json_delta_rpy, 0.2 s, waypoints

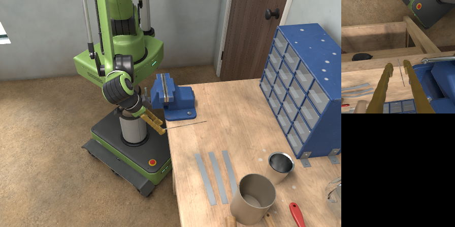R 461 -254 26, 31 39 -87, -79 61 -1, 28. Camera 920 -763 844, -42 53 -74, 79 62 -1

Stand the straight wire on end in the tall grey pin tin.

{"arm": {"position": {"x": -1.2, "y": -1.3, "z": -1.1}, "rotation": {"roll": 0.0, "pitch": 0.4, "yaw": -0.9}}}
